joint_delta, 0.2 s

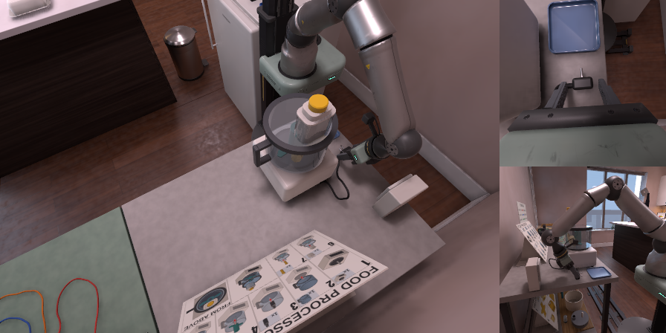R joints 20 43 15 90 -14 79 -1, 493 -101 35, -50 -1 -86, -2 100 0, 60. Torso joints 416. Base. Camera 736 -564 747, -45 19 -87, 48 88 -6

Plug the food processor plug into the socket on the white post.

R500500500500500500500460 B500500500
